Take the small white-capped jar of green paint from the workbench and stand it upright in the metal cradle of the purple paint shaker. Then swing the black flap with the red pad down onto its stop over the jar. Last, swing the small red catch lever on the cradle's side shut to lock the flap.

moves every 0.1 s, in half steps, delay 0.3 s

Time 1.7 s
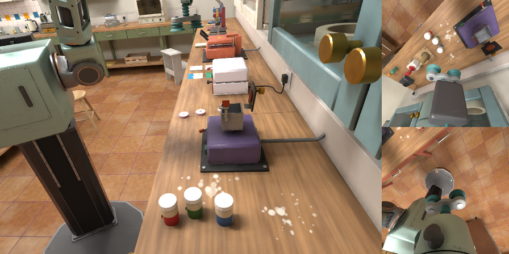C533 R393521350503600501465502406040e319469368 L491521387498600494584505554040e424468413

hold
L499504496498496500500
L498514488498490498500
L496528473497478495500
L494544459491464495500
L494562448487452494500
L494574445485444494500
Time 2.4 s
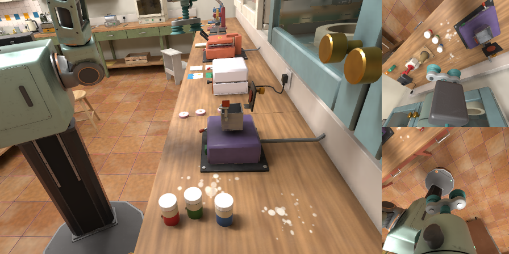C533 R393521350503600501465502406040e319469368 L491524385500600493581504559040e423468412

L494580445483440493500
L494584448481440495500
L493586452481440495500
L492588456478440497500
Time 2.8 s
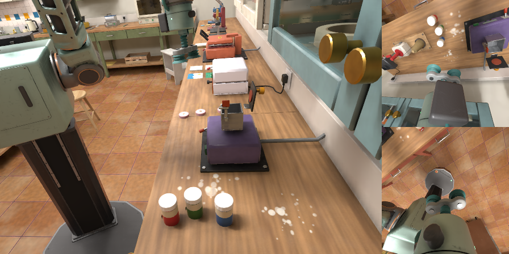C533 R393521350503600501465502406040e319469368 L490537375508599485555509583040e416471401

L494590461476442498500
L495592463474442500500
L497594467473444502500
L497596469471444504500e514524472
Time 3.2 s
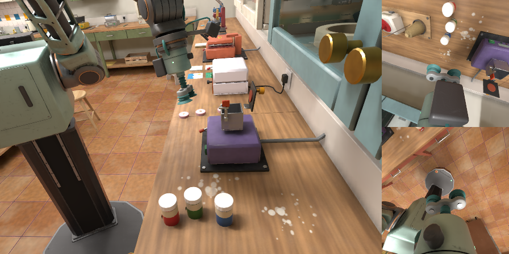C533 R393521350503600501465502406040e319469368 L489556365519595476515521597040e410477390

L496596471469444505500e526522478
L496596473469446505500e529532470
L497594477471450506500
L499588478473458504500
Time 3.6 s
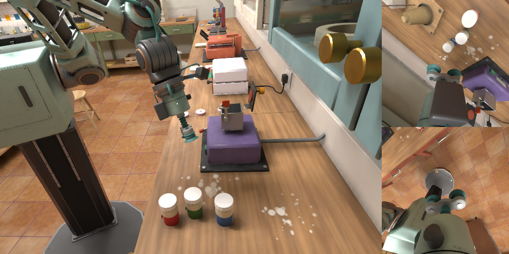C533 R393521350503600501465502406040e319469368 L488576357529590467475540588040e411483383

L503576480479470503500
L507562483488484502500
L508542489494492501500
L505526495
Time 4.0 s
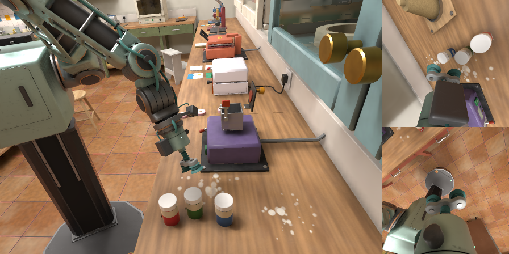C533 R393521350503600501465502406040e319469368 L488595352537584461447554565040e417491375

L503512496
L500504498
hold
hold
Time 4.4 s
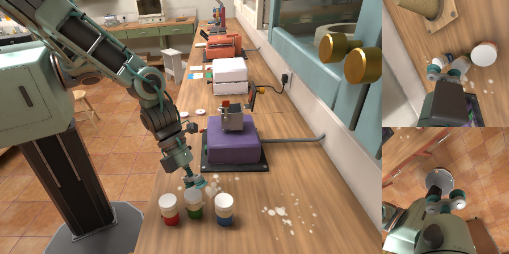C533 R393521350503600501465502406040e319469368 L489604350539583460443556560040e422498370

L500500500500500500460
L500508500
L500516500
L500520500
L500520500
